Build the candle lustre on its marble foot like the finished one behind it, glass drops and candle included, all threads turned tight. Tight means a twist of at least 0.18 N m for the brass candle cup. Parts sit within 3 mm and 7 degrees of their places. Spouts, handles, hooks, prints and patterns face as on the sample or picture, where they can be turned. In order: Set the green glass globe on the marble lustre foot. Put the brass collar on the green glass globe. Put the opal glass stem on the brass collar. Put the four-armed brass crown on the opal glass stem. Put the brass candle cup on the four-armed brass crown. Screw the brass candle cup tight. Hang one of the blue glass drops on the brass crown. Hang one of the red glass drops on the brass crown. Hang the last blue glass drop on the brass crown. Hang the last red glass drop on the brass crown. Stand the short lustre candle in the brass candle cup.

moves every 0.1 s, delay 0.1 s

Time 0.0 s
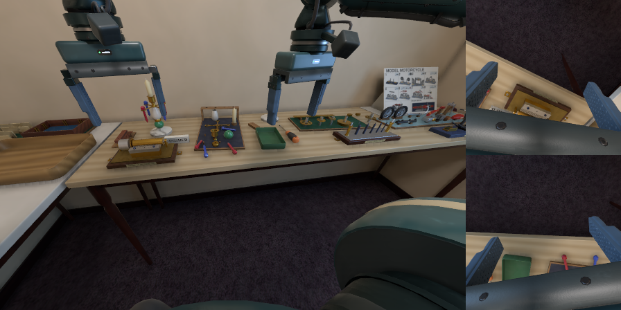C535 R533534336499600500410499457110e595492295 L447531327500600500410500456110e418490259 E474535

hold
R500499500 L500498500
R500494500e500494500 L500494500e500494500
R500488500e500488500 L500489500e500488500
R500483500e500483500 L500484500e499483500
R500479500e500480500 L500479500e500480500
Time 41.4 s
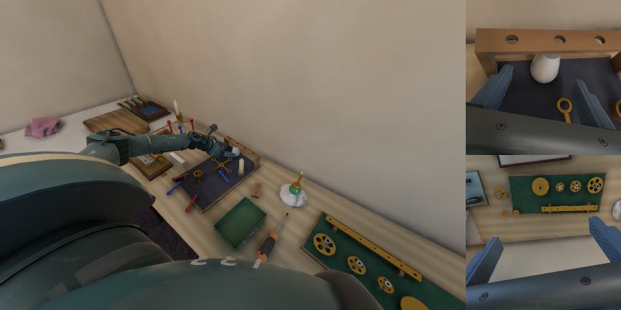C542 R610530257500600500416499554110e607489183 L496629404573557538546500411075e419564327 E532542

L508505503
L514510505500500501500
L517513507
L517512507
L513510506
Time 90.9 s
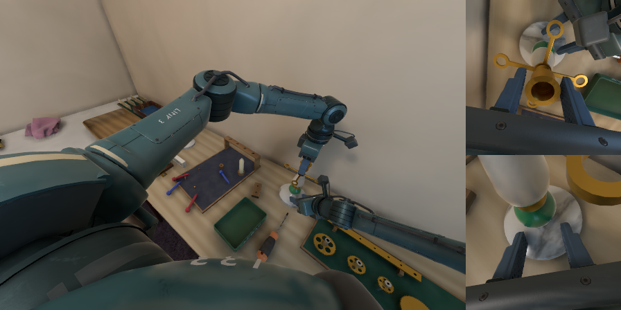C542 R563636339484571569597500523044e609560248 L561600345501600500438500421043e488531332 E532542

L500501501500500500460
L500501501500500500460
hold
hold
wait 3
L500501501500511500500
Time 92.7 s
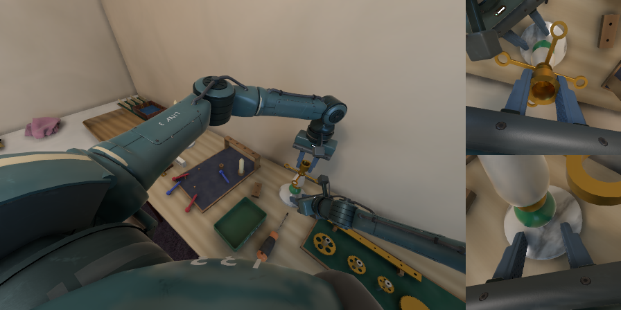C542 R563636339484571569597500523044e609560248 L561600345500600499424501565030e488534333 E532542

L501501501500554499500
L501501501500554499500e498500500
L501501501500554499500
L501501501500554499500
L501501501500554499500
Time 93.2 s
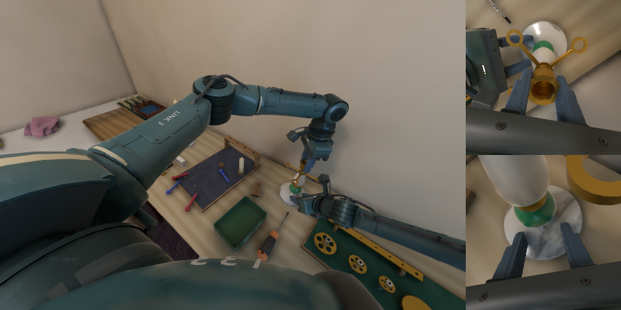C542 R563634339484571569597500523044e610559248 L561599345500600500514500599030e488534333 E532542

L501501501499554499500e498502501
L501501501499554499500
L501501501499553499500
L501501500499553499500e499501500
L501501500499554499500
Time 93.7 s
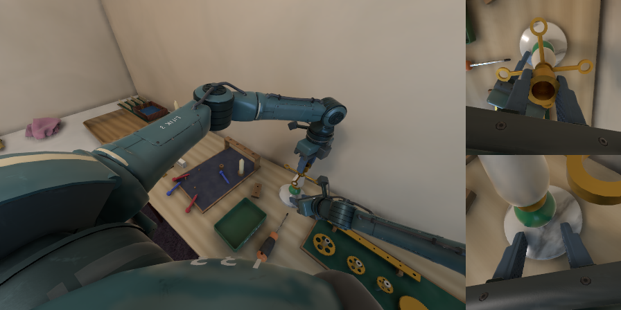C542 R563636339484571569597500523044e609561248 L561601345500600500594500533030e488537333 E532542

L500501500499554499500
L500501501499554499500e499502501
L500501501499554500500
L501501500499553500500
L500501500499552500500e500501499
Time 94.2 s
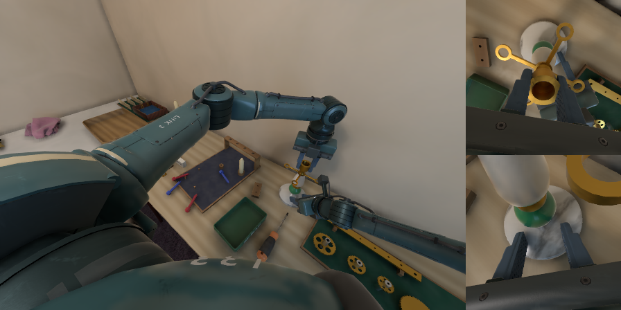C542 R563636339484571569597500523044e609560248 L561600345501600500579500439029e487538333 E532542

L500501501499543500500
L500501501499531500500
L500501501499517500500
hold
hold
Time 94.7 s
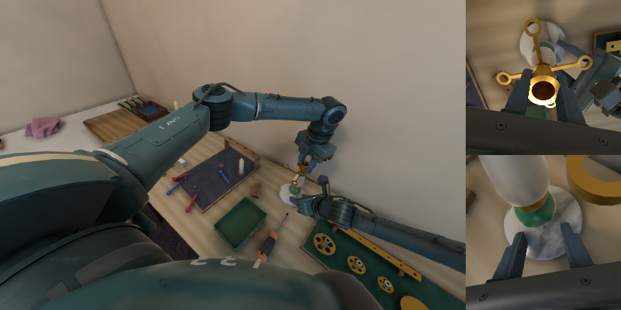C542 R563636339484571569597500523044e609560248 L561600345501600500541500409029e487538333 E532542

hold
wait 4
L500501501499500500514
hold
hold
hold
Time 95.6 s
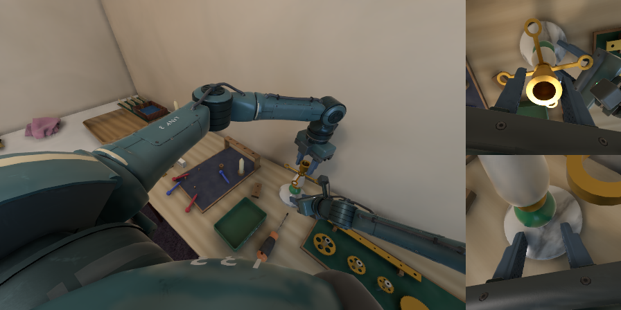C542 R563636339484571569597500523044e609560248 L561600345501600500541499409043e487538333 E532542

L500501500500494500500
L500501500500483500500
L500501501500470500500e500498501
L500501501500457500500
L501500501500449500500e501497500
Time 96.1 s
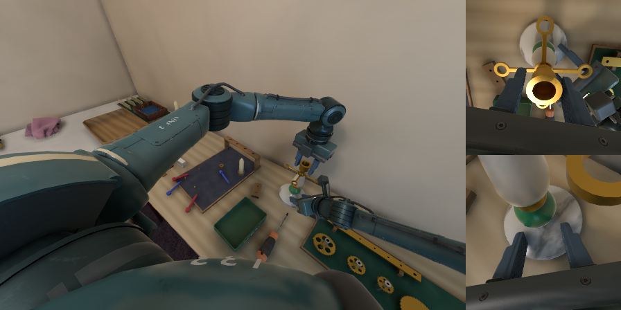C542 R563636339484571569597500523044e609561248 L561601345501600500568499427044e487539333 E532542

L501501501499447500500
L501500501499446500500
Re499503501 L500501501499446501500e501497500
L500501501500447501500
L500500501500446500500
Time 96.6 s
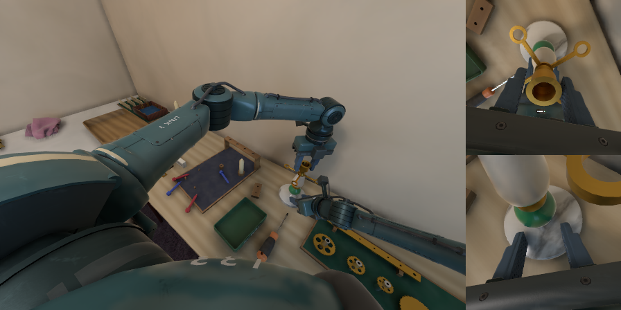C542 R563636339484571569597500523044e609561248 L561601345501600499599500517044e487538333 E532542

L500500500500446500500e499496500
L500501501500446500500
L501501501500447500500
L500501501499446500500e501498500
L500501501499446500500
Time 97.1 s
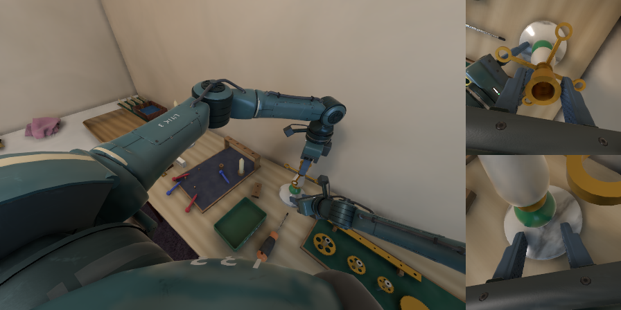C542 R563636339484571569597500523044e609560248 L561601345501600500539500592044e487536333 E532542

L501500501500446500500
L501501500499446501500e502496498
L500501500499446501500
L500500501500447500500
L500500501500447500500
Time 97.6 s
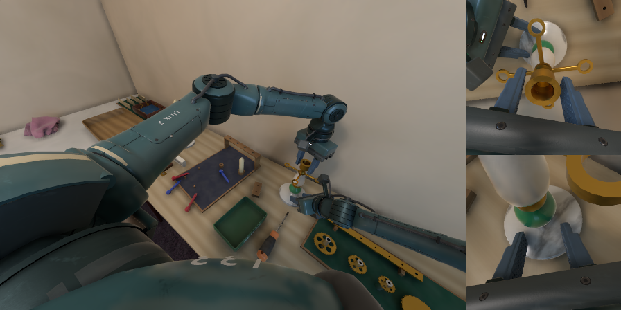C542 R563635339484571569597500523044e609560248 L561599345500600500443501582044e488533333 E532542

L500501501500446500500e501497500
L501501501500446500500
L501501501499447500500
L500501501499446500500e501498500
L500501500500446500500
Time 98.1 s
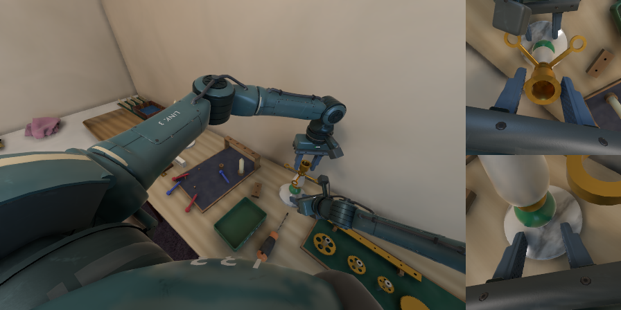C542 R563636339484571569597500523044e609560248 L561600345501600499400501497044e488534333 E532542

L501500500500446500500e501495499
L500501501499452500500
L500500501500463500500
L500501501500477500500
L500501501500490500500
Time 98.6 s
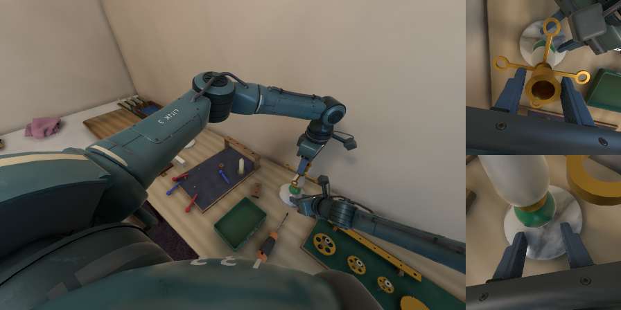C542 R563636339484571569597500523044e609560248 L561600345501600500435501424044e488532333 E532542

hold
hold
L501500501500500500460
L501500501500500500460
L501501500500500500460
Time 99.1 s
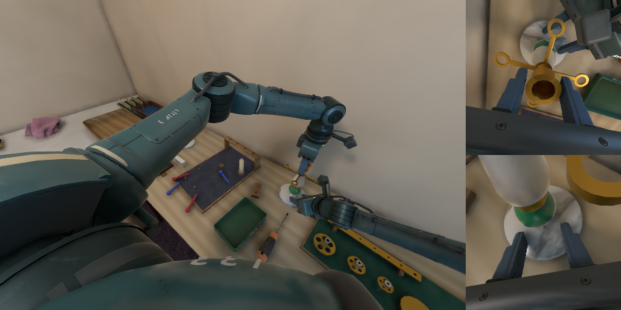C542 R563636339484571569597500523044e609560248 L561600345501600500439501421032e488532333 E532542

L500501500
hold
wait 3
L500501501500511500500e501499500
L500501501500524500500
L500501501500538500500
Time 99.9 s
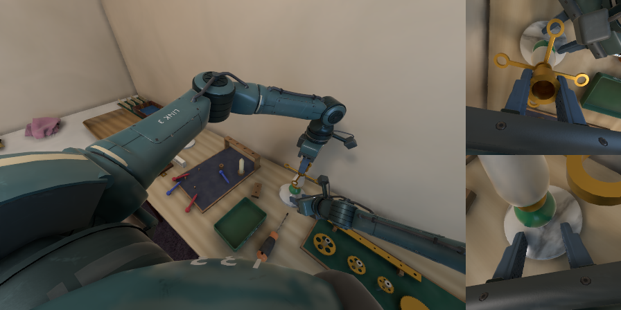C542 R563636339484571569597500523044e609560248 L561600345501600500434501425030e488532333 E532542

L500501501500548500500e500501500
L500501500500553500500
L500501500500554500500
L500501500500554500500
L500501500500554500500e500501500
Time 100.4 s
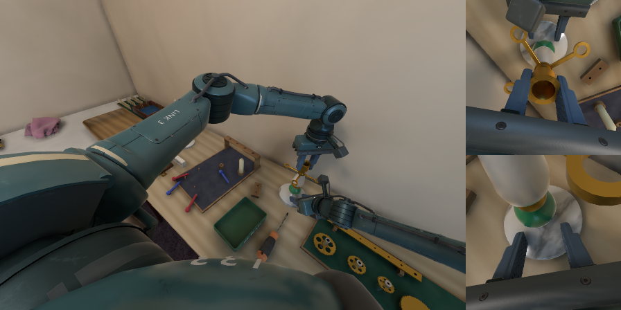C542 R563636339484571569597500523044e609560248 L561600345501600500400501501030e488533333 E532542

L500501500500553500500
L500501501500554500500
L499501501500554500500
L499501501500554500500e499502501
Re498504500 L499501501500554500500
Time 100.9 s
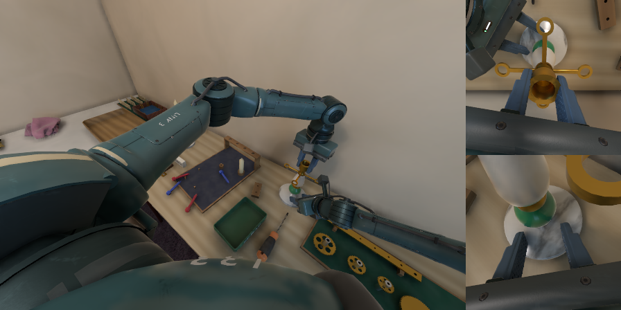C542 R563636339484571569597500523044e609560248 L561600345501600500446501584030e488535333 E532542

L499501501500553500500e499499500
L499501501500553500500
L499501501500554500500
L499501501500554500500
L499501501500554500500e499500500
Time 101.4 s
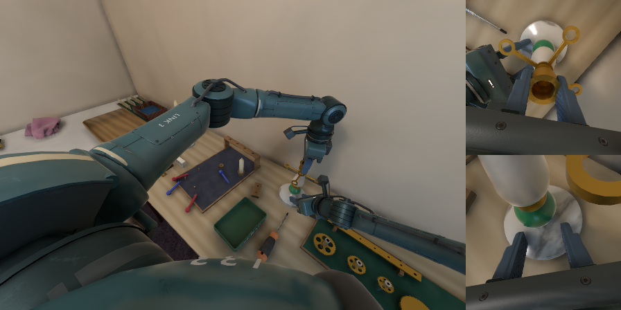C542 R563636339484571569597500523044e609561248 L561600345501600499542500591030e487536333 E532542

L499501501500553500500
L500501502500553500500
L500501502500554500500e499501500
L500501502500554499500
L500501502500553499500
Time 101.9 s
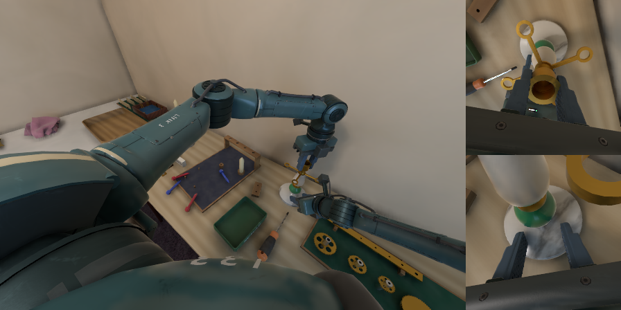C542 R563635339484571569597500523044e609560248 L561600345500600499599500514030e488537333 E532542

L500501502500553499500e498500500
L500501502500554499500
L500501502500552499500
L500501501500543499500
L500501501500531499500
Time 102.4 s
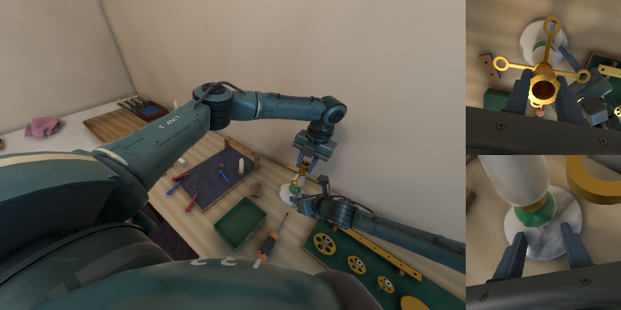C542 R563636339484571569597500523044e609561248 L561600345500600499566500425030e487538333 E532542

L500501501500517499500
hold
hold
L501501501500500500514
hold
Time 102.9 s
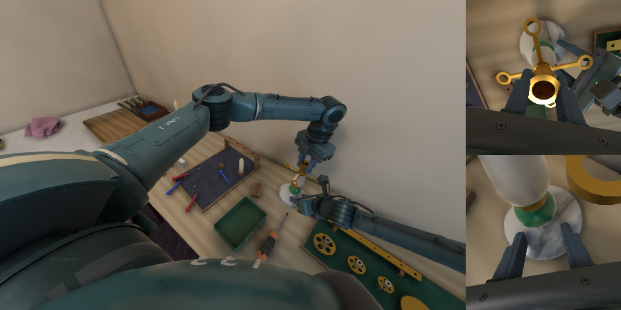C542 R563636339484571569597500523044e609561248 L561600345500600500541500409030e487539333 E532542

hold
L500501501
L500501501500498499500
L500501501500488500500e500497501
L500501501499477500500
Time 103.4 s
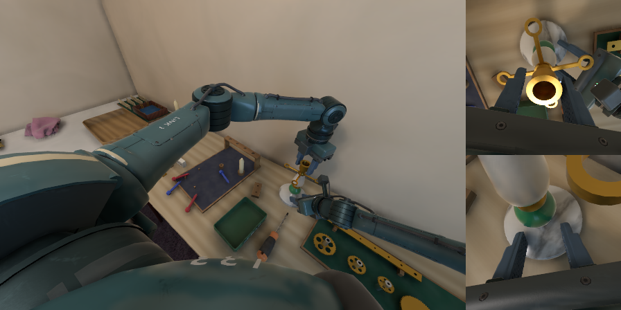C542 R563636339484571569597500523044e609561248 L561600345501600500542500409044e487539333 E532542

L501500500499463500500
L501501500500452500500e500498500
L501501501500447500500
L500500501500447500500
Re499502501 L500501501499446501500e501497500
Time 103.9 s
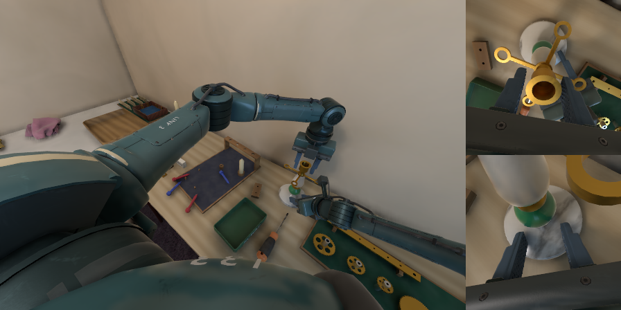C542 R563637339484571569597500523044e609561248 L561601345501600500591499459044e487539333 E532542

L500501501499446501500
L501500501500446500500
L500500501500446500500e500497500
L500501501500447500500
L501501501500447500500
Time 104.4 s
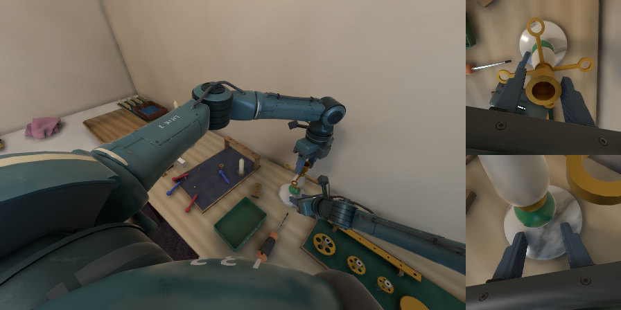C542 R563636339484571569597500523044e609561248 L561600345501600500578500563044e487536333 E532542

L500501500499446500500e501497500
L500501500499446501500
L501500501500446501500
L501500501500446500500
L500501501500446500500e499497500
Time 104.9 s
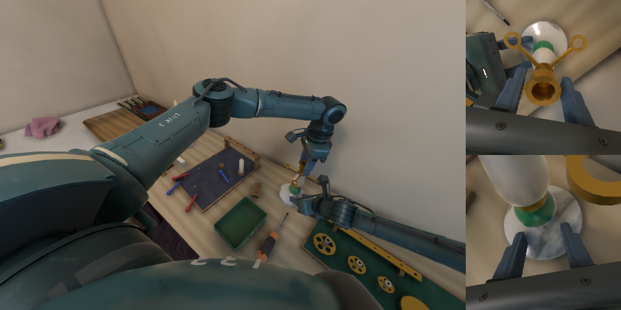C542 R563636339484571569597500523044e609561248 L561600345500600500500500600044e488536333 E532542

L500501501499446500500
L501500501500447500500
L500501500500447500500e500497500
L500501500500447500500
L500501501499446500500e501494499
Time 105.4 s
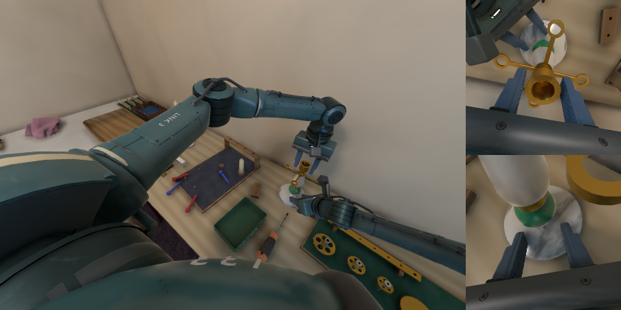C542 R563636339484571569597500523044e609561248 L561601345501600500416501554044e488535333 E532542

L500501501499446500500
L501500501500446500500
L501500500500447500500
L500501500500448500500e501497500
L500501501499457500500
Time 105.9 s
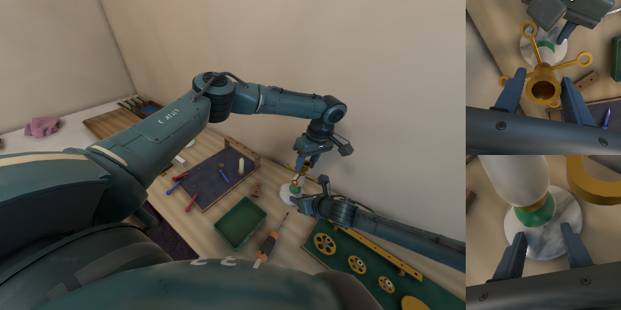C542 R563635339484571569597500523044e609560248 L561600345501600500409501458044e488532333 E532542

L500501501499469500500
L500501501500483500500
hold
hold
L501501501499501500460
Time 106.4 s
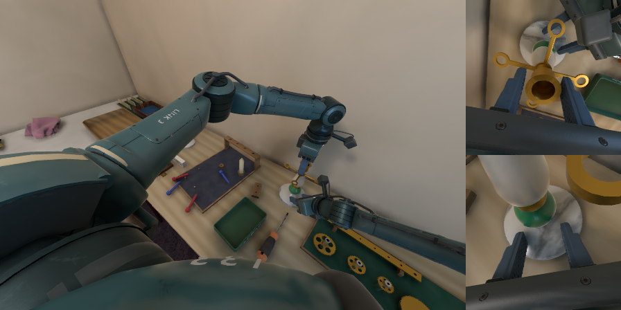C542 R563636339484571569597500523044e609561248 L561600345501600500439501421044e488532333 E532542

L501501501499500500460
L500501500500500500460
L500501500500500500466
hold
hold
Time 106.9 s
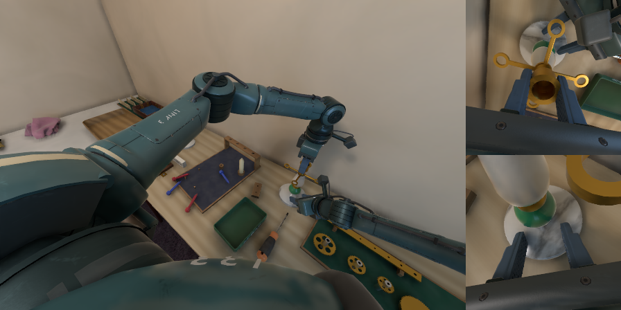C542 R563636339484571569597500523044e609561248 L561600345501600499439500421030e488532333 E532542

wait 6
L501501500
hold
hold
L501501500500511500500
L501501500500524500500e501498499
L501501500500538500500
L501501500500548500500
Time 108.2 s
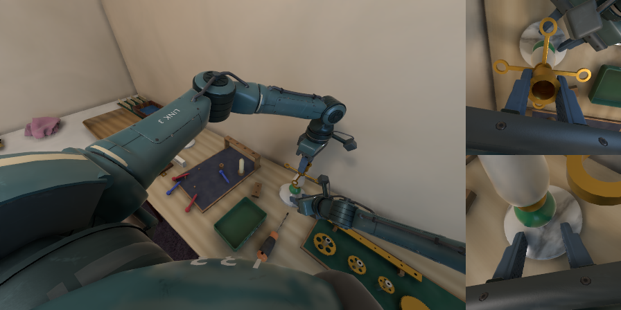C542 R563635339484571569597500523044e609560248 L561600345501600499417500444030e488532332 E532542

L501501500500553500500
L501501500501554500500e500501500
L501501500501554500500
L500501500500554499500
L500501500500554499500e498501501
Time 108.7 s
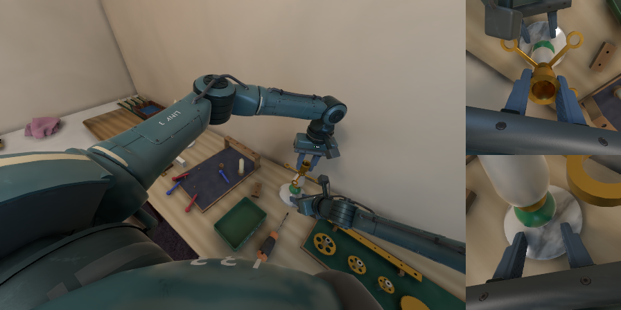C542 R563635339484571569597500523044e609560248 L561600345500600499404500529030e488533333 E532542

L501501500500554499500
L501501500500554499500
L500501500500554499500
L500501500500553499500e497501502
L500501500500553499500
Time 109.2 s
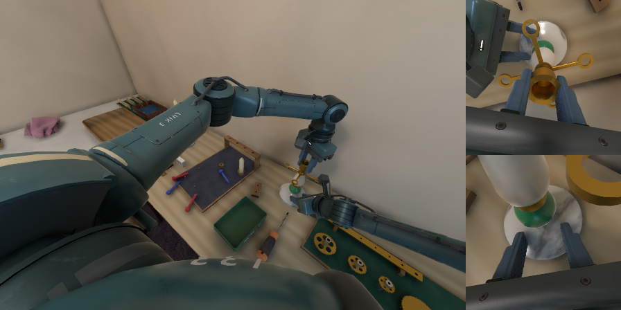C542 R563635339484571569597500523044e609560248 L561600345500600500473500596030e488535333 E532542

L500501500500554499500
L500501500499554499500
L500501501499553499500
L500501500499553499500
Re499502501 L500501501499554499500e498499501
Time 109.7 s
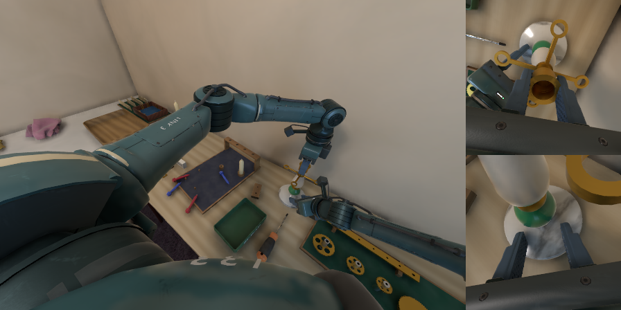C542 R563637339484571569597500523044e609562248 L561602345500600500573500569030e488539333 E532542

L500501501499554499500
L500501501499553499500
Re499502501 L500501501499553499500e499501501
L500501501499554500500
L501501501499552500500
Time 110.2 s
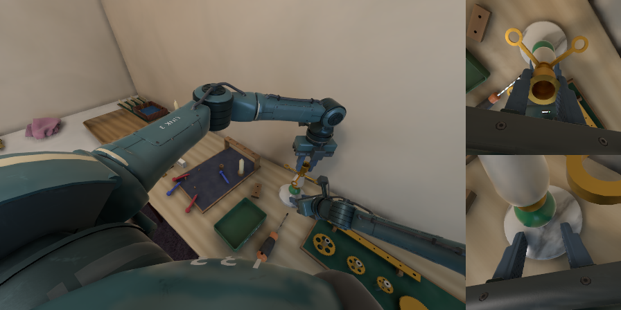C542 R563636339484571569597500523044e609561248 L561601345500600500599500487030e487538333 E532542

L501501501499543500500
L501501501499532500500
L501501501499518500500
L500501500499507500500
hold
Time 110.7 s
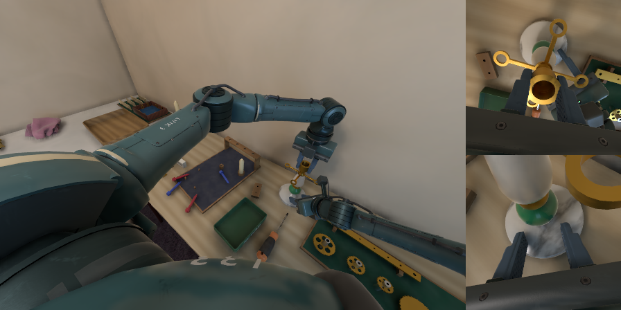C542 R563636339485571569597499523043e609561248 L562601345501600500577500436030e487539333 E532542

hold
R501506499 L500501499499502500518
R501502499 L500500499
R502495497 L500496500
R502486495e504494499 L499490501e499491501
R502477493e510484494 L498481501500499500500
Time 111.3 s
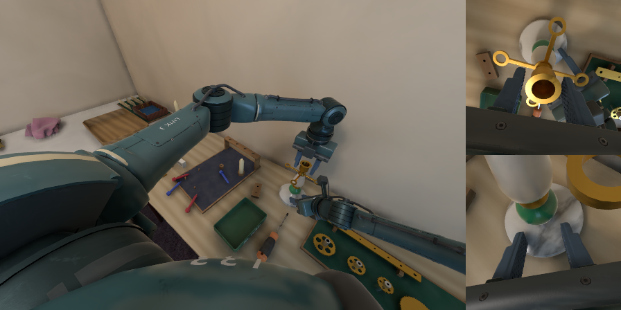C542 R563636338485572568597499522044e609560247 L561601345501600499575499434048e487539333 E532542

R502474490e511481493 L494476502500497500500
R504473488499503500500 L484477507499492501500
R505473489498508500500 L472482511497487502503
R506473490496514500500 L462491515496483502500
R508473491494519500500 L457500518496480502500e464499512
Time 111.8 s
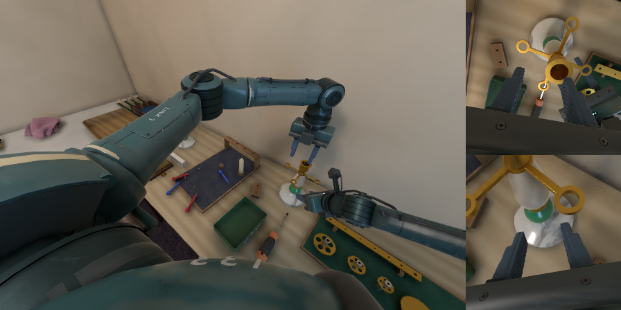C542 R565622333489573568599500517044e615551243 L554589348499600498582499443051e481532336 E532542

R510471492493521500500 L455507518496479502500e461500510
R511468491492519500500 L455512518496479502500
R512463489490511500500 L456514517496480502500
R512459488489501501500 L457516517495480502500
R512461488489489501500 L458518517495479501500
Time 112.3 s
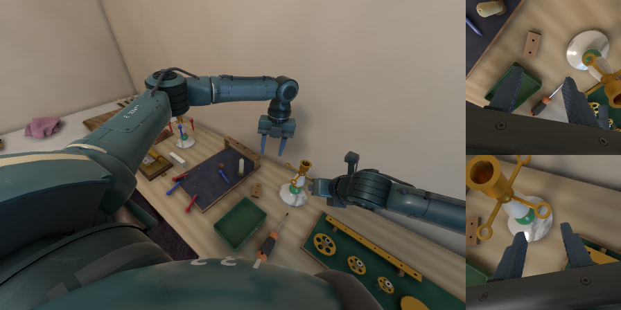C542 R570605328509581557599500485044e616540244 L531593357499599490598499478051e460534340 E532542

R511464489490480500500e504483489 L458519517496479501500e465507500
R510470490492478500500e507483483 L459520516496480500500e467507499
R510477490494480500500 L460522516495480500500e470510497
R509484493497486500500 L461524516495480500500e471511495
R506491495498492500500 L462525516496479499500e472510494
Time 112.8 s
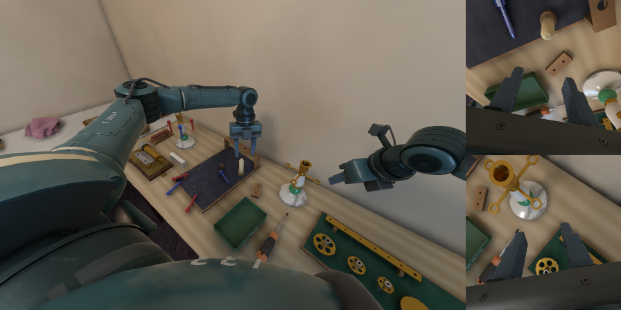C542 R576587322494590543599499515044e620528235 L508603366504598481599499517051e441539340 E532542

R503497497 L463527515496480499500
R501499499 L465528514496482499500
R500501500 L470529512497486499500
L476527511499490499500
L483521507
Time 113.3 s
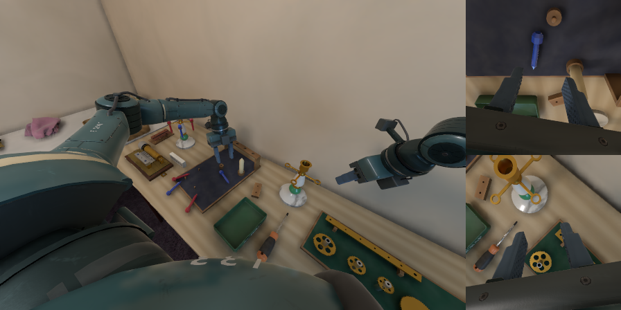C542 R578584320491591541597500522044e621527233 L489618374513596476587500549051e429546337 E532542

L490514504
L496506502500500500500
hold
L501500500
hold
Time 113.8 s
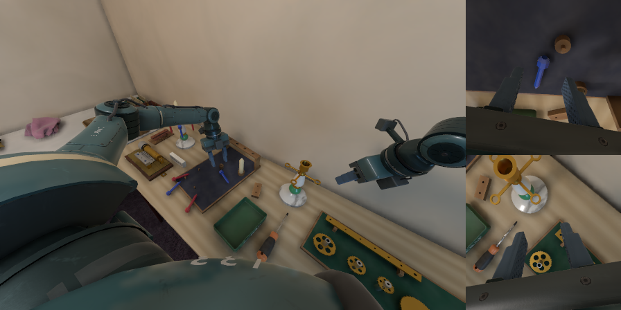C542 R578584320491591541598500522044e621527233 L484625376515596477585500553051e428549336 E532542

hold
hold
L500499499
hold
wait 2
L500503500500500500484
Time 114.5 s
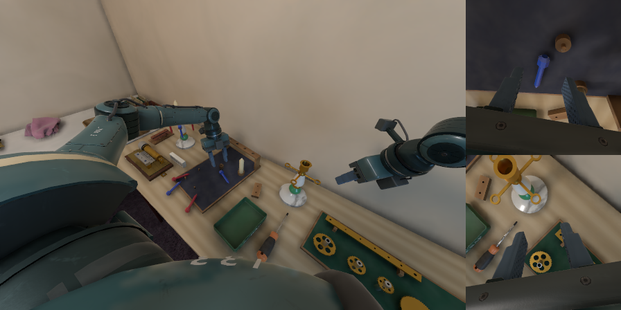C542 R577584320491591541597500522044e621527233 L484625376515596477585500553051e428548336 E532542

L500507499
L501513498499500500500
L501518498498500499500
L501520498
L501519498e506506501
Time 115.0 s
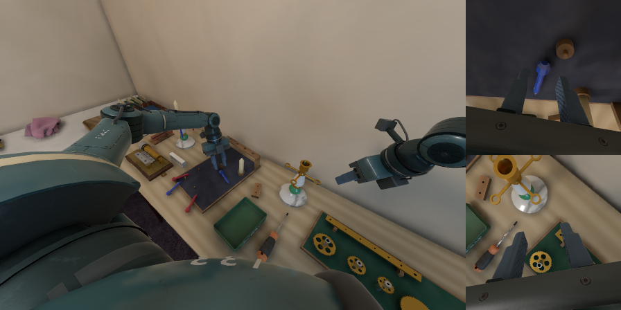C542 R577584320491591541598500522044e621527233 L485631375516596475585500553035e429551336 E532542

L501516498
L501513499
L500509499
L500504499
L500501500
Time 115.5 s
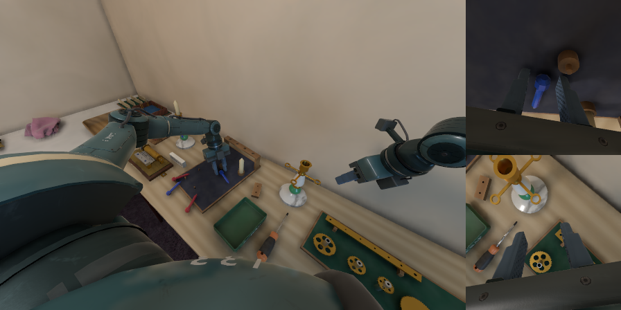C542 R578584320491591541598500522044e621527233 L485638374516596475585500553035e432554336 E532542

hold
hold
hold
L500500500500500500465
hold
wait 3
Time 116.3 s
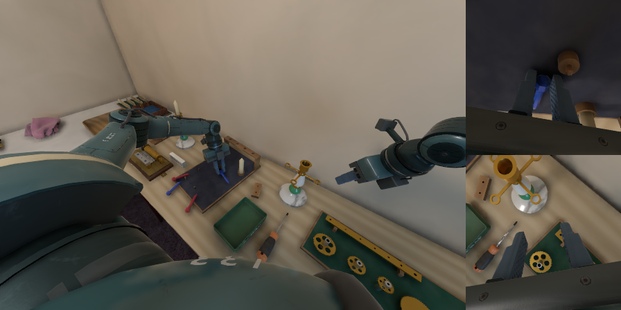C542 R578584320491591541598500522044e621527233 L485638374516596475585500553017e432554336 E532542

hold
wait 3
Le502492502
Le505488504
Le506488504
Le505490503
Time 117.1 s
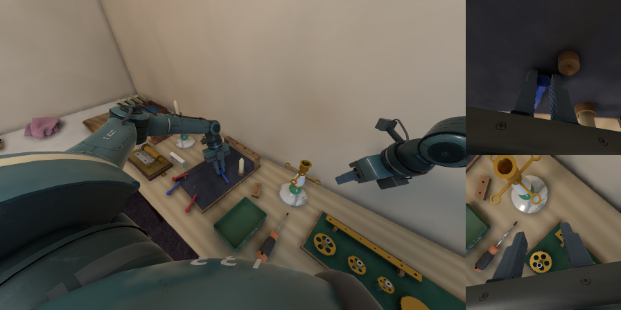C542 R578584320491591541598500522044e621527233 L485638374516596475585500553017e433551337 E532542

L500498500
L500493500e500492501
L501486500502502501500
L503478500506505503500
L507472500510509506500
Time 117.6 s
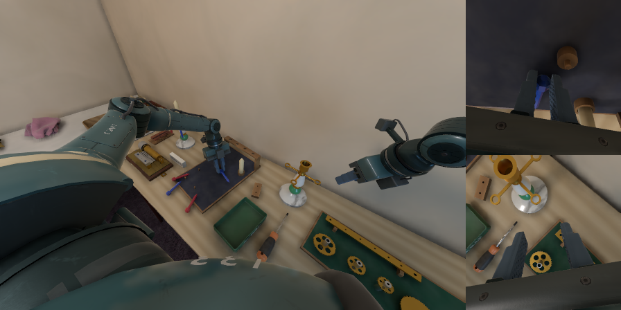C542 R578584320491591541598500522044e621527233 L485634374514596477586499551017e432545338 E532542

L511469500515513507500
L514471500518517508500
L516472500519519507500e503475500
L519473499519520505500e505476500
L521475499519521503500
